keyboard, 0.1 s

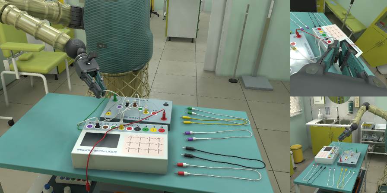R -169 464 893, 52 50 -69, -79 -3 -62, 12. Camera 664, 1 48 88, 100 -2 0

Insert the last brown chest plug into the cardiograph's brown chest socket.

> d10 f1 s4 e6 l1 x12
